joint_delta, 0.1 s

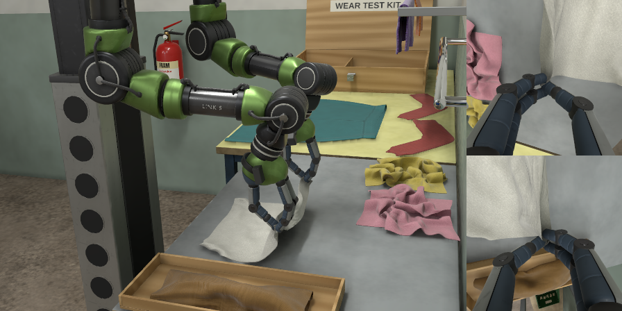R joints -6 -11 96 4 -113 8, 358 -188 890, 20 0 -98, 98 -3 20, 0, tips 0 -7 145, 12 6 145, -12 6 147. L joints -26 -6 91 13 -111 29, 360 73 891, 20 1 -98, -98 -1 -20, 0, tips 0 4 145, 12 -5 146, -12 1 145. Torso joints 824. Base. Camera 628 -1185 1405, -32 89 -34, 95 32 -5

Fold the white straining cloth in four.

R492456558503496509501t500521488i500485493m500482491 L479460558507493526501t500479488i500518491m500514492 B500500500
